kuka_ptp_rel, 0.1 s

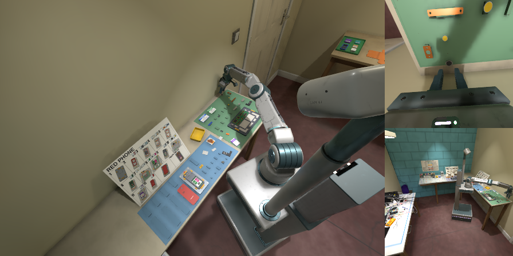R joints 25 81 46 32 -40 64 -28, 808 -154 41, 22 11 -97, -40 92 1, 27. Torso joints 530. Base. Camera -121 480 985, 58 -21 -79, -43 -90 -8

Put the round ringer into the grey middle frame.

PTP_REL {A1 -0.05, A2 0.42, A3 -0.17, A4 -0.03, A5 0.01, A6 -0.44, A7 -0.05}
GRIP(27.3)
